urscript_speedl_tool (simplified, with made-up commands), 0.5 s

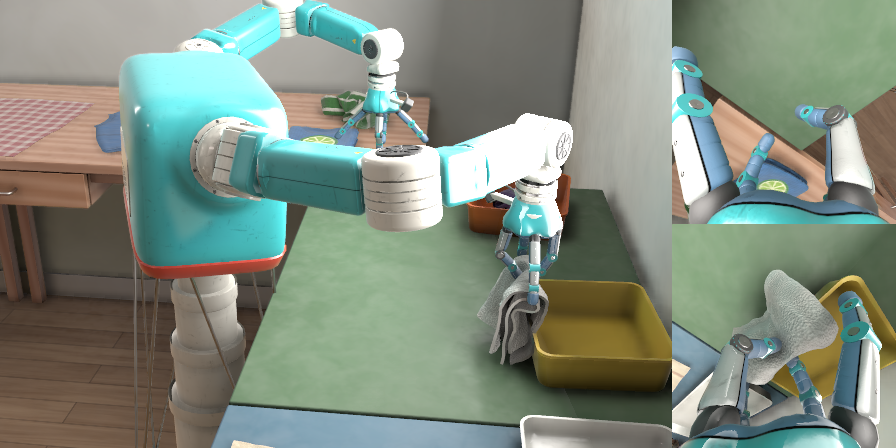R 290 611 1153, 0 100 -1, 100 0 -9, 5, tips 0 -13 120, 75 0 122, 0 6 122, -75 0 122. L 99 621 1795, 1 100 0, -16 0 -99, 37, tips 0 25 123, 96 0 109, 0 -25 123, -96 0 108. Base. Camera 1545, 0 42 91, 100 0 0

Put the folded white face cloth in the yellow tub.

right: speedl(in_tool([0.000, 0.178, 0.062, 0.01, 0.00, 0.01]), a=5)
right: rq_move(255)
right: set_thumb([0.000, 0.000, 0.000])
right: set_index([0.000, 0.000, 0.000])
right: set_middle([0.000, 0.000, 0.000])
right: set_ring([0.000, 0.000, 0.000])
left: speedl(in_tool([0.000, 0.000, 0.000, 0.00, 0.00, 0.00]), a=5)
left: rq_move(180)
left: set_thumb([0.000, 0.000, 0.000])
left: set_index([0.000, 0.000, 0.000])
left: set_middle([0.000, 0.000, 0.000])
left: set_ring([0.000, 0.000, 0.000])
set_base([0.000, 0.000, 0.000])
